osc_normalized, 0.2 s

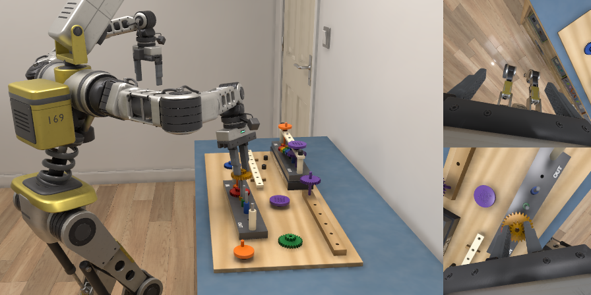R 280 -440 128, 1 -18 -98, -100 -6 0, 25. L 387 116 290, 0 0 -100, 0 -100 0, 110. Base. Camera -598 -1260 610, 66 67 -33, 71 -70 -1

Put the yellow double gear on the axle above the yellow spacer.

[0.006, 0.001, -0.029, 0.000, 0.000, 0.000, 1.00, 0.000, 0.000, 0.000, 0.000, 0.000, 0.000, -1.00, 0.000, 0.000, 0.000]
